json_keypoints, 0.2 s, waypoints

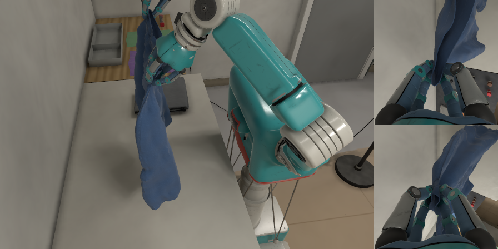R 438 -122 594, 55 24 -80, -68 69 -25, 0, tips 0 -9 124, 8 0 125, 0 5 127, -10 0 124. L 440 205 590, 54 -25 -80, -68 -69 -25, 4, tips 0 8 124, 7 0 126, 0 -9 126, -7 0 126. Base. Camera 444 737 946, -11 -72 -69, -99 15 0
{"right": {"points": [371.5, -151.5, 690.0, 444.4, -129.1, 596.7, 430.7, -115.1, 591.6], "thumb": [0.0, -8.8, 124.0], "index": [7.7, 0.0, 125.0], "middle": [0.0, 4.9, 126.6], "ring": [-9.5, 0.0, 123.7]}, "left": {"points": [375.1, 235.5, 686.4, 431.8, 197.3, 587.1, 448.2, 213.7, 593.0], "thumb": [0.0, 8.5, 124.0], "index": [7.3, 0.0, 126.1], "middle": [0.0, -8.8, 125.7], "ring": [-7.3, 0.0, 126.1]}, "base": [0.0, 0.0, 0.000]}

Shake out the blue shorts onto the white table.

{"right": {"points": [371.4, -151.6, 690.3, 444.1, -129.2, 597.0, 430.6, -115.3, 592.0], "thumb": [0.0, 22.3, 99.5], "index": [-34.4, 0.0, 82.6], "middle": [0.0, -39.8, 81.3], "ring": [28.5, 0.0, 87.0]}, "left": {"points": [374.7, 235.6, 686.7, 432.9, 198.7, 588.0, 446.6, 212.4, 593.0], "thumb": [0.0, -22.6, 98.7], "index": [-37.2, 0.0, 82.2], "middle": [0.0, 31.8, 83.1], "ring": [36.3, 0.0, 81.7]}}
